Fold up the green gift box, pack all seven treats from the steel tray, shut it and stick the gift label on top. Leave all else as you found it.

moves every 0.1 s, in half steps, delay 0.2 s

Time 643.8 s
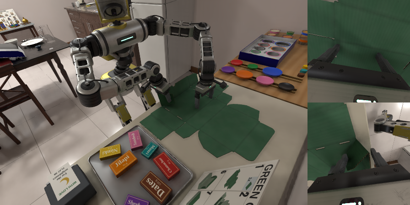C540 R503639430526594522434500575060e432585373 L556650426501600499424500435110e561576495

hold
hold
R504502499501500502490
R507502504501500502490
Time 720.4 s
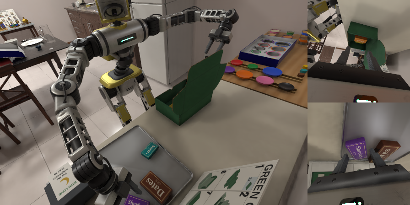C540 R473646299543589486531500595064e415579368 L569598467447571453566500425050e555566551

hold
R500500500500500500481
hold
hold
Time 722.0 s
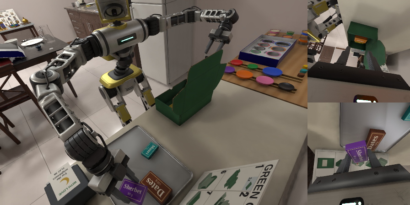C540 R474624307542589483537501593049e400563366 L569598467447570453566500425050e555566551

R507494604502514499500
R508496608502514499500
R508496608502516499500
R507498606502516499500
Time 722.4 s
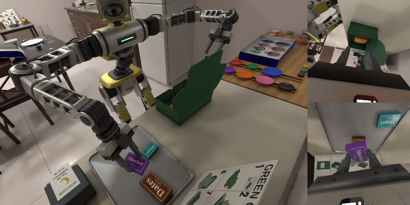C540 R475621329540589478547500588049e388558369 L569598467447570453566500425050e555566551

R507498606500516500500
R505496607501516502500
R505496607502514501500e514486498
R511496605502514499500e527484494
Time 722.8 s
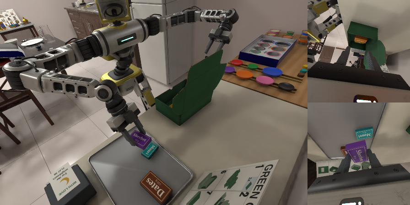C540 R476621353537589473558501582049e385556370 L569598467447571453566500425050e555566551

R516498606502516499500e547486491
R529498600502516499500e571486488
R543498594500516500500e601482490
R558498587500516500500e620480497
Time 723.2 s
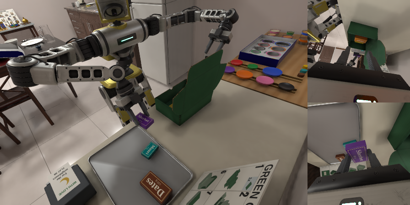C540 R480620376534589470566500575049e396553368 L569598467447571453566500425050e555566551

R571496580502516499500e629486509
R577496574502512499500e626492520
R579498571500506500500e618498529
R580498571e608502536
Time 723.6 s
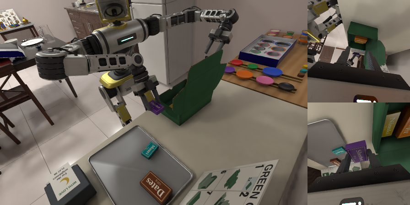C540 R495619394530589466574500567049e424550370 L569598467447571453566500425050e555565551

R582496570e600500544
R580498571e593502550
R580498571e586508554
R580496569e580508560
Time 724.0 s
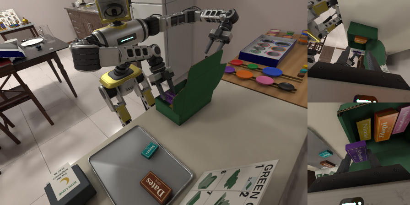C540 R513619410529589466575501566049e447550380 L569598467447571453566500425050e555566551

R580496569e576510568
R580498571e571512573
R580504569
R566532558
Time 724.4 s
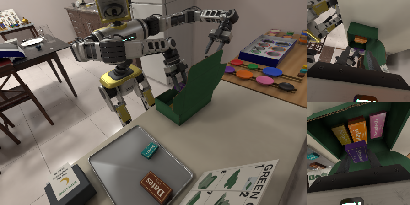C540 R531619425529589466575501566049e464552395 L569598467447571453566500425050e555566551

R549564542
R529588521
R512598505
R502576499
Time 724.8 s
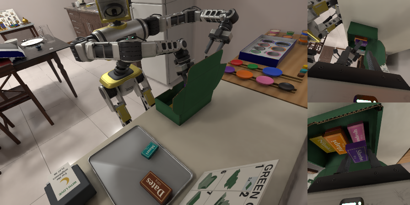C540 R542631435529589466575500566049e474562408 L569598467447571453566500425050e555566551

R499540498500500500515
R498516499500500500509
hold
hold
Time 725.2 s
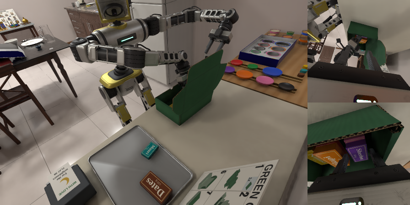C540 R542642435530589466575500566058e475568409 L569598467447571453566500425050e555566551

hold
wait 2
R502456499
R497414497
R482408487
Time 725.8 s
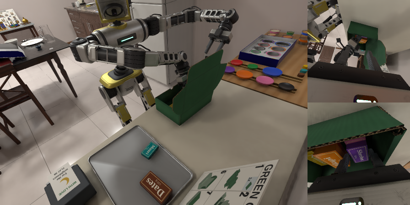C540 R542638435530589466575500566058e474566409 L569598467447571453566500425050e555566551

R465422473
R444452456
R428480444
R422494437501492504500e435476427
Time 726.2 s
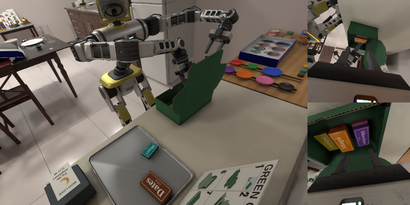C540 R535622429530589466575500566058e468555399 L569598467447570453566500425050e555566551

R420500438500480508514e425476428
R420502440499464513500
R420500440500452515500
R420500440501448516500
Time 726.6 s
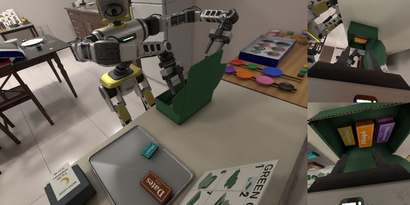C540 R517621416531590471563503577072e451551383 L569598467447570453566500425050e555566551

R422500439499448517500
R422500439499448517500
R420500440499446519500e392494471
R420500438499446519500e395496480
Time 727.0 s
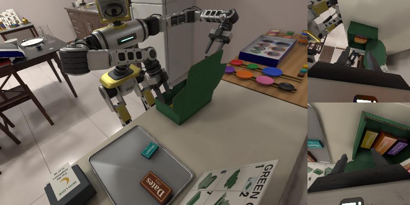C540 R497620401528595484522510597072e427550371 L569598467447570453566500425050e555566551

R422500437499446517500
R427502433499446517500
R435506427499446519500
R457514416499446519500
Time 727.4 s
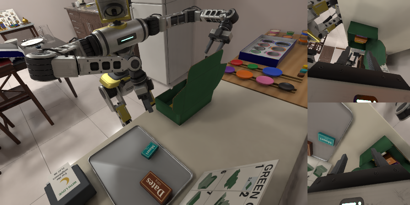C540 R481621386521598494480511597072e404551368 L569598467447570453566500425050e555565551

R481522410499446517500
R505526407499446517500
R520530409499446517500
R531532412499446517500e570514497
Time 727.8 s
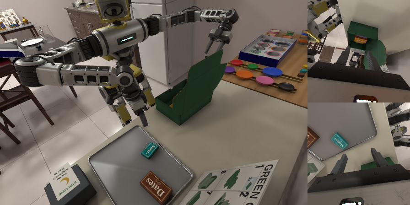C540 R477625368510599499446506584072e401555367 L569598467447571453566500425050e555565551

R531530418498450515500e571514501
R519518451498468509500e544510502
hold
R502498499
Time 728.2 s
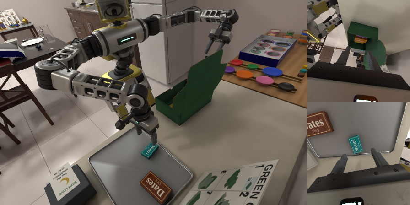C540 R483631352500600501421499561072e414558367 L569598467447571453566500425050e555566551

hold
R502504499498500501484
R501530498498498501500
R501558498500496500500
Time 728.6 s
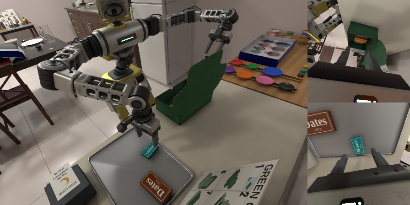C540 R483631352500600500421500561067e415558367 L569598467447571453566500425050e555566551

R501572498
R500568500
R498546501
R500524500
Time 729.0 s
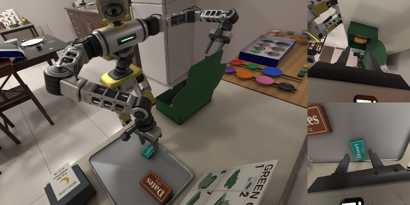C540 R483645352500600500420499559056e417565367 L569598467447571453566500425050e555566551

hold
R500502500
R500500500500500500481
hold
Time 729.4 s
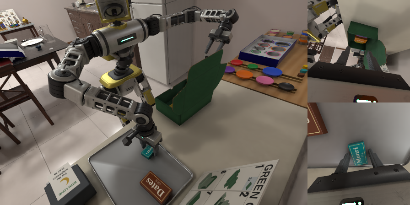C540 R483648352500600500420500560056e418566367 L569598467447571453566500425050e555566551

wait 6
R500500500500500500496
hold
hold
R500458500500496500500
R499416502500488500500
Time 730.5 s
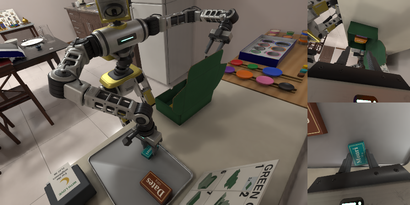C540 R483648352500600500420500560041e418566367 L569598467447571453566500425050e555566551

R496400509499470498500
R493410519500450500500e478454502
R485430542501442502500
R475450565501440502500
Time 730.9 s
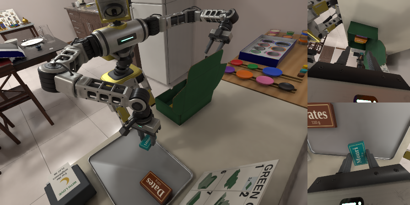C540 R482629354501600500408501540041e413557367 L569598467447571453566500425050e555566551

R473470580500440500500
R475484588500440500500
R490492590501440502500
R511494588502442501500e523488502
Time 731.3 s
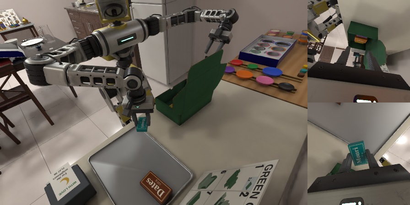C540 R477621371500600499400500494041e406553367 L569598467447571453566500425050e555566551

R538494583502442501500e553486504
R558494573500442500500
R571496565500448500500
R577498557502458499500
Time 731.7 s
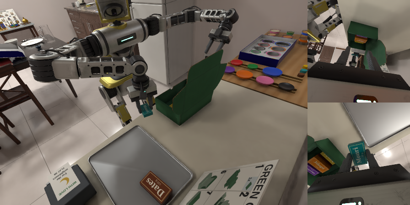C540 R484619389500600499413500451041e416551368 L569598467447571453566500425050e555565551

R580498556502476499500
R580498556
R580504556e584496539
R576516553499500498500e580506542
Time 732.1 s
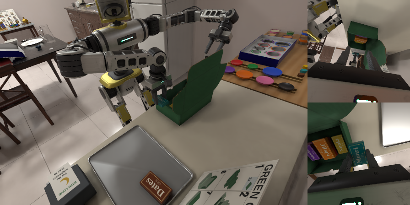C540 R504619403499600500425500434041e436551374 L569598467447571453566500425050e555565551

R557544540e561524532
R536576525
R518594512
R505592503
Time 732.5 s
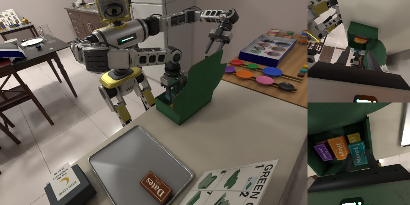C540 R514629411499600500425500434041e451556381 L569598467447571453566500425050e555566551

R499564498
R499532498500500500514
R500512500500500500509
hold
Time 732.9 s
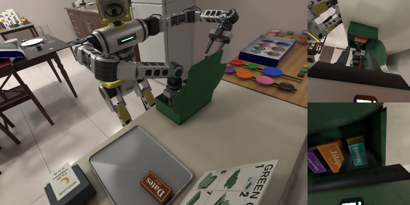C540 R515643411500600500425500434050e453564382 L569598467447571453566500425050e555566551

hold
hold
hold
R499452498
R497408497
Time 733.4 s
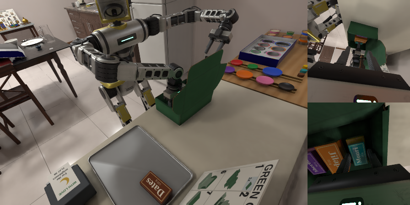C540 R515643411500600500425500434050e453565382 L569598467447571453566500425050e555566551

R481400485
R462418469
R442448450
R426478436500500500538
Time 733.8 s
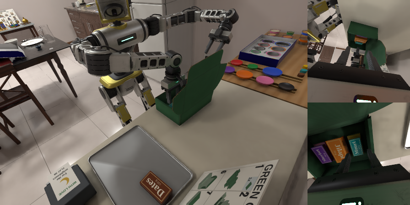C540 R509622406500600500425500434050e446554378 L569598467447570453566500425050e555566551

R420494431498498499500e408488462
R420496429495498495500e404488469
R421498429494496493500e402496476
R424500424492496494500
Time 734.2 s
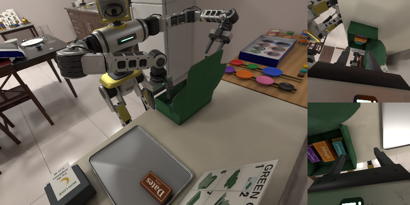C540 R494620393503600498425501433088e426551370 L569598467447570453566500425050e555565551

R440504415492496494500
R460508405491496492500
R484512399491496492500
R502514398492496494500
